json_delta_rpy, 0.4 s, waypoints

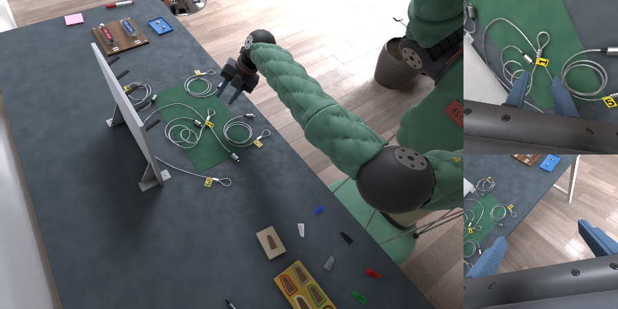R 228 -758 374, 56 -38 -73, -59 -81 -3, 110. L 617 -495 124, 43 -15 -89, -63 65 -42, 36. Camera 946 86 803, -29 -46 -84, -87 48 4

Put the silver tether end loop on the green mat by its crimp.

{"done": true}
